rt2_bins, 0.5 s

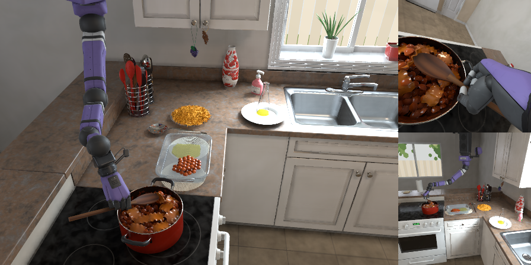R -386 -595 162, 2 5 -100, -26 -96 -5, 0, tips 18 37 105, 19 55 103, 6 31 94, -9 29 97, -17 31 86. Base. Camera -849 -1340 1032, 63 54 -55, 64 -76 0

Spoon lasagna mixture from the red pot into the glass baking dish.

0 136 125 111 123 117 128 254 128 128 128 128 128 128 128 128 128 128 128 128 128 128 128 128 128 128
